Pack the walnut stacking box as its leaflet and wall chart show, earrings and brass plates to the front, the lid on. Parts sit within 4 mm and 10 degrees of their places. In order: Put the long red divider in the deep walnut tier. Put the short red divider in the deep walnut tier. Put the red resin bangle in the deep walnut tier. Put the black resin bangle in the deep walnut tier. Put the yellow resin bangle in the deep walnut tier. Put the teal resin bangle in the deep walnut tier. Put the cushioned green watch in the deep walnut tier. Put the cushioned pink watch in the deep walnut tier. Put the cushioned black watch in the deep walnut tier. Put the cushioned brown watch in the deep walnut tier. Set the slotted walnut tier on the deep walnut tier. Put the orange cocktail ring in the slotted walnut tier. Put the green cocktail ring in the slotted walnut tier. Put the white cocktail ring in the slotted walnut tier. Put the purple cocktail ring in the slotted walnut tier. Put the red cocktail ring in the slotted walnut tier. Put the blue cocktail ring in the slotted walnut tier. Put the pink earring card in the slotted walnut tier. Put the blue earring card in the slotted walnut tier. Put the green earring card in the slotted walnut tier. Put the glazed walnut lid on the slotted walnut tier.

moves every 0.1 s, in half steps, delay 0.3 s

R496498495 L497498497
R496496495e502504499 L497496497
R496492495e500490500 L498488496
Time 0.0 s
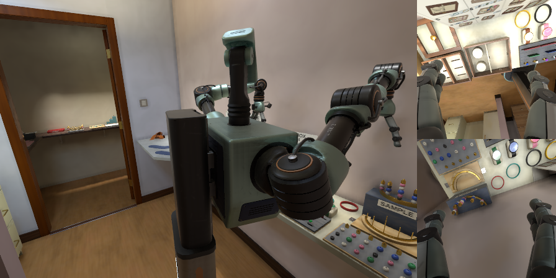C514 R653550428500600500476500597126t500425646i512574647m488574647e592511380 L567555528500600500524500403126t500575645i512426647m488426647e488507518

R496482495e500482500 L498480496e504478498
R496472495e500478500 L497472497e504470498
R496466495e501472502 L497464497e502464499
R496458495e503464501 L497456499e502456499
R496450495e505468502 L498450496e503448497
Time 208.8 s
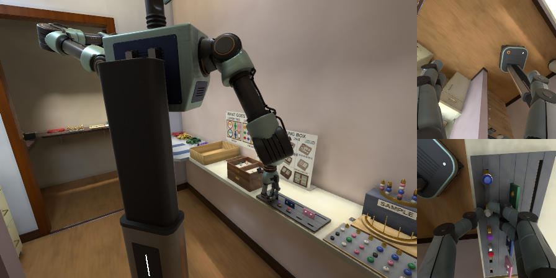C514 R564627457505600503586494551004t500489645i512510646m488509647e539539385 L366484551500600500595500468126t500575645i512426647m488426647e331436481

R501472498
R500454503
R500438510
R497428528
R494422548500500500500
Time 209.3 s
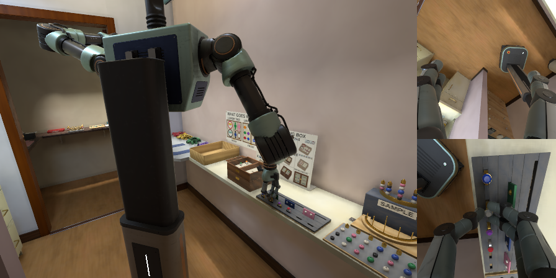C514 R564622457505600503586494551003t500489645i512509646m488510647e542536383 L366484551500600500595500468126t500575645i512426647m488426647e331436481

R492424567501500498500
R491436578
R490446590501502498500
R489456594501502496500
R488464596
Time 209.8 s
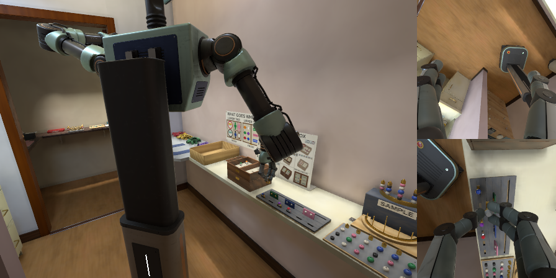C514 R562601473506600504586493551003t500489645i512509646m488510647e545539391 L366484551500600500595500468126t500575645i512426647m488426647e331436481

R488470596501502498500
R489476602502502497500
R490482600
R489486602502500497500
R488490603
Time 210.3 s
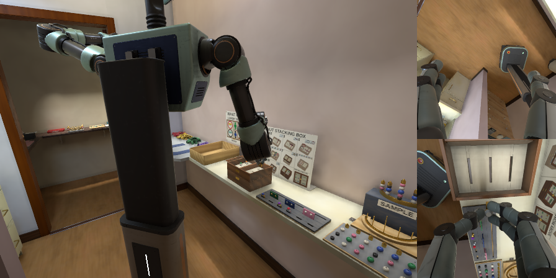C514 R560594498509600505587490549003t500489645i512509646m488510647e533549420 L366484552500600500595500468126t500575645i512426647m488426647e331436481

R487496600502502497500
R489504594
R494528565502502497500
R497548538
R502556511
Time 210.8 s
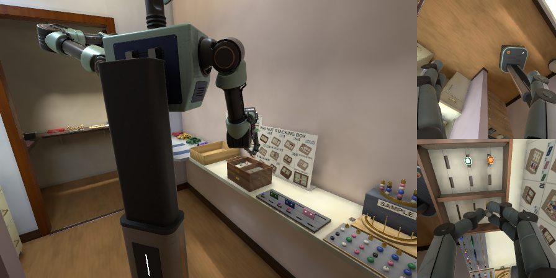C514 R556593525511599505587488548003t500489645i512509646m488510647e525545447 L366484552500600500595500468126t500575645i512426647m488426647e331437481

R501552498
R501542496
R500528497
R501514498
hold
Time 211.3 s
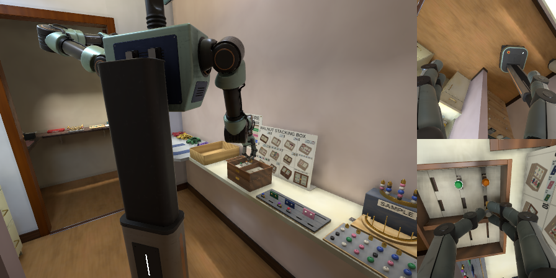C514 R556606531512599506587487548003t500489645i512509646m488510647e524543452 L366484551500600500595500468126t500575645i512426647m488426647e331437480

hold
hold
hold
hold
hold
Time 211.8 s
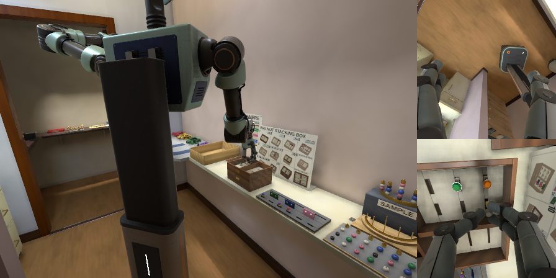C514 R556608531512599506587487548003t500489645i512509646m488510647e524543452 L366484552500600500595500468126t500575645i512426647m488426647e331437480

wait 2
R502500497500498500500
R502504497497496498500
R501508498495494496500
R498508499496494499500
R501506498i500497500m500494498
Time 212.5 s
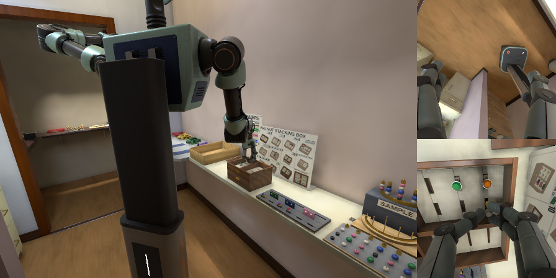C514 R556608531513599505586487549003t500489645i512509646m488510647e524543452 L366484552500600500595500468126t500575645i512426647m488426647e331437481

R502508497500500500500
R502508497
R501510496
R501510496
hold
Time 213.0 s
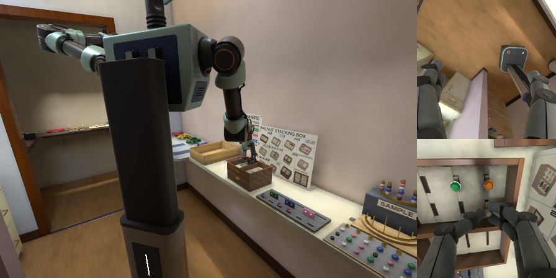C514 R556611531513599504585487551003t500489645i512510647m488509647e524542454 L366484552500600500595500468126t500575645i512426647m488426647e331437480

R501498496
Rt500505498i500496498
R502498497
hold
hold
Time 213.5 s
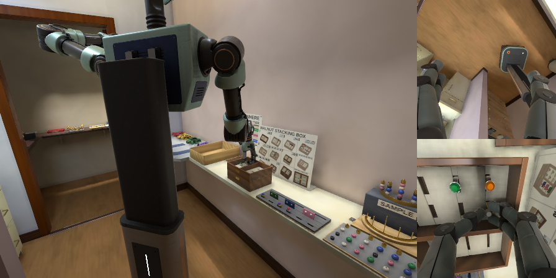C514 R556612531513599504585487551003t500490645i512509647m488509647e524542454 L366484552500600500595500468126t500575645i512426647m488426647e331437480

hold
Rt500504499i500497499m500496498
Rt500501500i500499500m500499500
Rt500499500i500501500m500501500
Rt500498500i500503500m500503500
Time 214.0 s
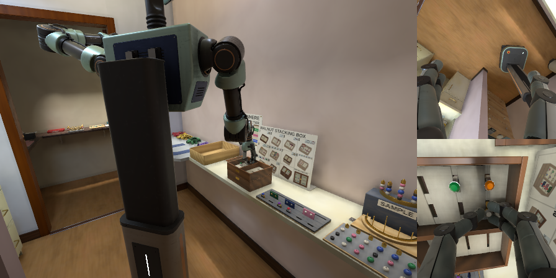C514 R556612531513599504585487551003t500489645i512509647m488509647e524542454 L366484552500600500595500468126t500575645i512426647m488426647e331437480

Rt500497500i500504500m500504500
Rt500497500
hold
Rt500500499
R501496498i500501500m500501500
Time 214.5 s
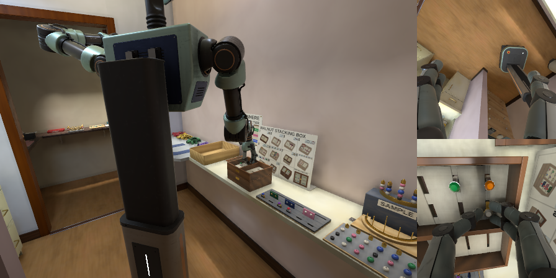C514 R556612531513599504585487551010t500486646i512513647m488513647e524542454 L366484552500600500595500468126t500575645i512426647m488426647e331437481

R501484498t500499500
R500470493t500499500
R505460474500498500500
R510460450499496502500
R515468424499496502500
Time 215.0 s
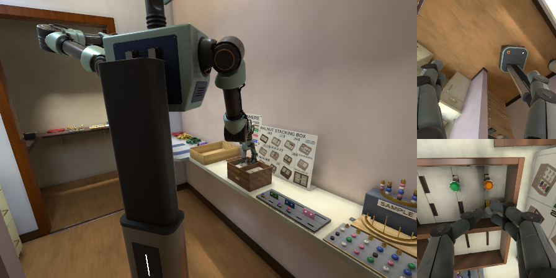C514 R556609530513599504585487551012t500485645i512514647m488514647e523543453 L366484552500600500595500468126t500575645i512426647m488426647e331437481

R519480402500494503500m500500499
R520492390499492504500
R521498388498492503500
R520502393498494503500
R520506390499494504500
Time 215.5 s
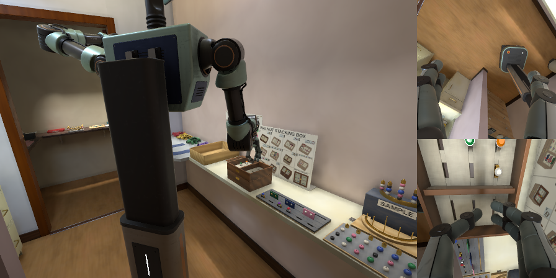C514 R560602510511599504582488556012t500485645i512515647m488514646e527549432 L366484551500600500595500468126t500575645i512426647m488426647e331437480

R520510393499492504500
R519512392498492503500
R520514390498494503500
R519516394499494504500
R519520394499492504500
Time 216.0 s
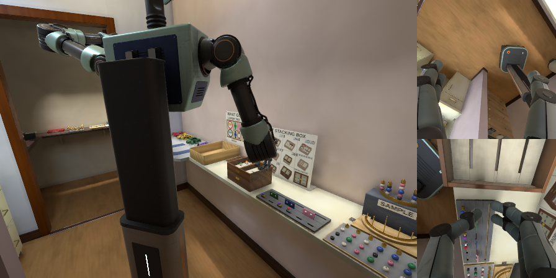C514 R565604480508600504579491561012t500485645i512515647m488514646e541544401 L366484552500600500595500468126t500575645i512426647m488426647e331436481

R518524399499492504500
R515528406500494503500
R513530422500496503500
R510536443499496502500
R505540466
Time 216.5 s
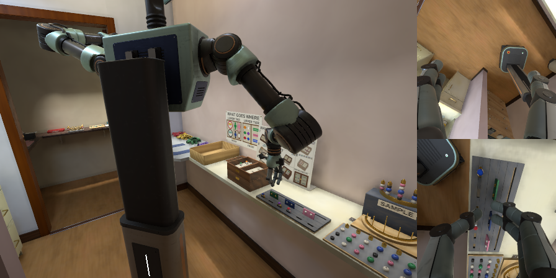C514 R570610454505600504575494566012t500485645i512515647m488514646e557524378 L366484551500600500595500468126t500575645i512426647m488426647e331436481

R501536486
R501528496
R501514498
hold
hold
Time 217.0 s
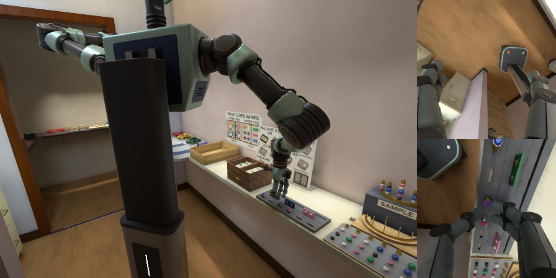C514 R571619445504600503574495568012t500485645i512515647m488514646e554524375 L366484551500600500595500468126t500575645i512426647m488426647e331436481

hold
hold
R498498499
R497500500
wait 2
R500500497
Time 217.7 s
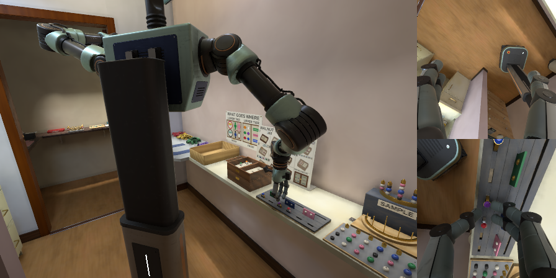C514 R571620446504600503574495567012t500485645i512515647m488514646e554525375 L366484551500600500595500468126t500575645i512426647m488426647e331436481

R500510497
R501522496
R501528496
R500526497
R500520500
R500512500
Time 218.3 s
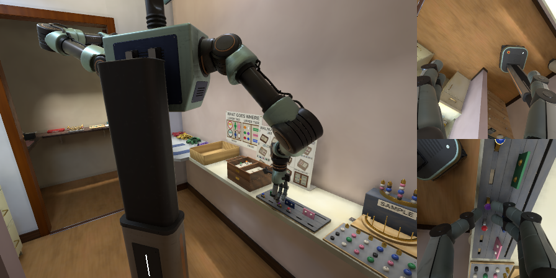C514 R571624445504600503574495568012t500485645i512515647m488514646e550528376 L366484551500600500595500468126t500575645i512426647m488426647e331436481

R500506497
R500502497
hold
hold
Rt500504500i500494499m500496500
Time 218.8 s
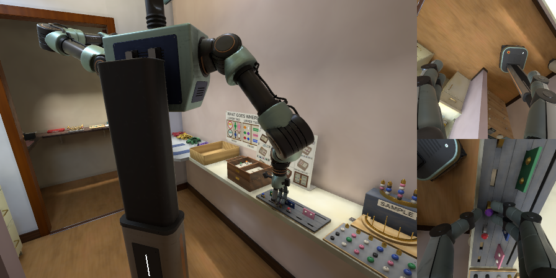C514 R571627445505600503574495568012t500485645i512515647m488514646e548530377 L366484551500600500595500468126t500575645i512426647m488426647e331436481

hold
Ri500494499m500496500
Ri500498500m500496500
Rm500499500
Rt500504499i500497499m500498499
Rt500505498i500496498m500497498
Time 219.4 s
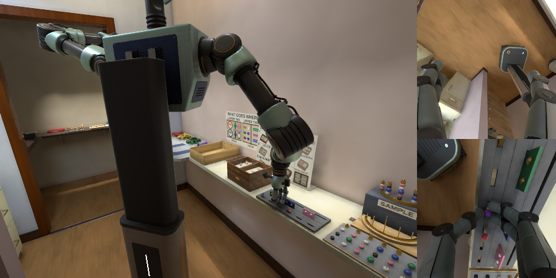C514 R571627445504600503574495568006t500488645i512510647m488511646e548530377 L366484551500600500595500468126t500575645i512426647m488426647e331436481

Ri500497499m500498499
Ri500497499m500498499
Rt500503499
R501492498
R501480498
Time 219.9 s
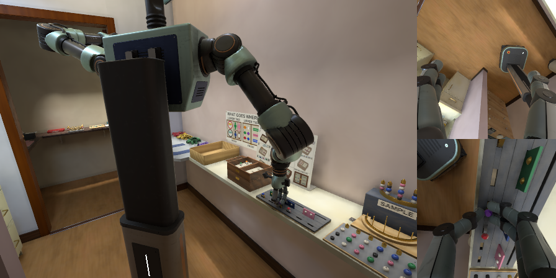C514 R571627445505600503574495568004t500489645i512509647m488510646e548530377 L366484551500600500595500468126t500575645i512426647m488426647e331436481

R499464502
R497448508
R492434524
R485430546t500504499m500497499
R480434567
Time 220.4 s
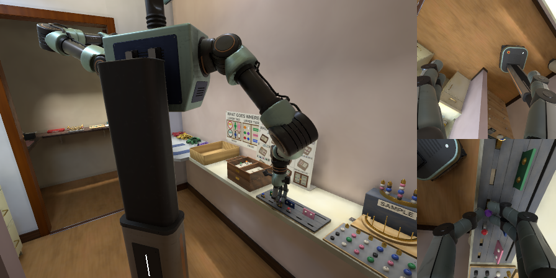C514 R571620446505600503574494568004t500489645i512509647m488511646e553526375 L366484551500600500595500468126t500575645i512426647m488426647e331436481

R474444581t500504498i500496498
R473452590
R471460596500502500500t500504498m500496499
R469470594i500496499
R469476594
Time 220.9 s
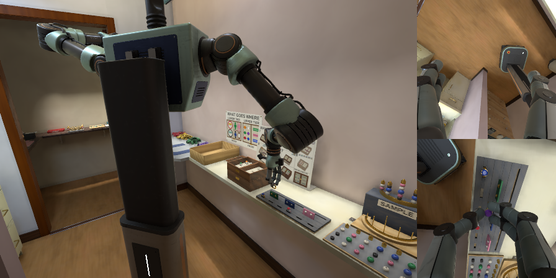C514 R566605462505600503574495567004t500489645i512509646m488510646e551533385 L366484551500600500595500468126t500575645i512426647m488426647e331436481

R470478597500502500500
R470482597
R469486599
R470490597
R471494596502502501500
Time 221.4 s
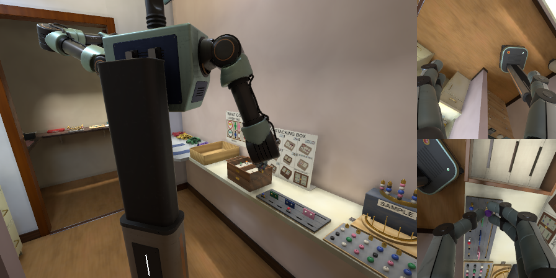C514 R558598489504600503575495566003t500489645i512509647m488510646e533549414 L366484551500600500595500468126t500575645i512426647m488426647e331436481

R470496597
R474504588
R477512578501500498500
R485526554
R493538522
